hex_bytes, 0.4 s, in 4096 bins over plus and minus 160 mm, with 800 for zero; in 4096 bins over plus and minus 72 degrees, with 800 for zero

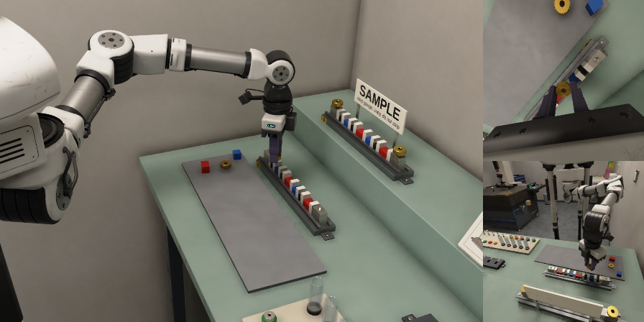R 90 662 1122, 1 100 0, 28 0 96, 26. Base. Camera 751, 1 52 85, 100 -1 0

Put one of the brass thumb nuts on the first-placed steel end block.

87CB088407FD805767D8E800800800
